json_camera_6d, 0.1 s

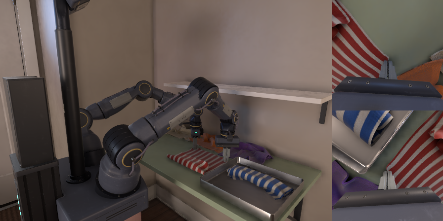R 304 247 1066, 1 98 22, -100 0 7, 2. L 167 213 1223, 1 98 22, 7 -22 97, 2. Base. Camera 489, -1 -98 -22
{"right": {"position": [0.304, 0.247, 1.066], "rotation": [-0.069, 0.218, -0.974, -0.998, -0.004, 0.069], "gripper": 0.002}, "left": {"position": [0.167, 0.213, 1.223], "rotation": [-0.997, -0.008, 0.072, 0.072, -0.221, 0.973], "gripper": 0.002}, "base": [0.000, 0.000, 0.000]}

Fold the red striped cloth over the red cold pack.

{"right": {"position": [0.302, 0.245, 1.065], "rotation": [-0.068, 0.217, -0.974, -0.998, -0.006, 0.068], "gripper": 0.001}, "left": {"position": [0.167, 0.212, 1.221], "rotation": [-0.997, -0.011, 0.072, 0.073, -0.218, 0.973], "gripper": 0.000}, "base": [0.000, 0.000, 0.000]}
